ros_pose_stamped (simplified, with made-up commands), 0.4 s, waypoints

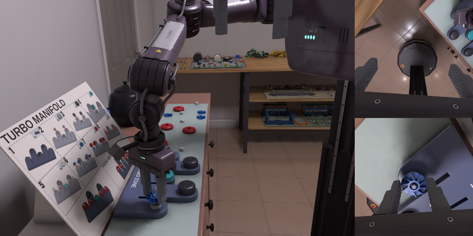R 589 -114 58, 0 0 -100, 25 -97 0, 39. L 505 87 436, 0 0 -100, 0 -100 0, 110. Camera 861 425 475, -51 -79 -35, -83 56 -5
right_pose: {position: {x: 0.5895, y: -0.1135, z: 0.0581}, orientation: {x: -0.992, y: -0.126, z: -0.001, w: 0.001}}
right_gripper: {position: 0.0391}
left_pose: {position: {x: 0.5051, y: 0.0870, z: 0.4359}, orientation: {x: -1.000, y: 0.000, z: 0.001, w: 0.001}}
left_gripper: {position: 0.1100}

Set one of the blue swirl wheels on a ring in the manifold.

right_pose: {position: {x: 0.5896, y: -0.1136, z: 0.0440}, orientation: {x: -0.992, y: -0.125, z: -0.002, w: 0.003}}
right_gripper: {position: 0.0540}
left_pose: {position: {x: 0.5050, y: 0.0863, z: 0.4359}, orientation: {x: -1.000, y: 0.000, z: 0.001, w: 0.001}}
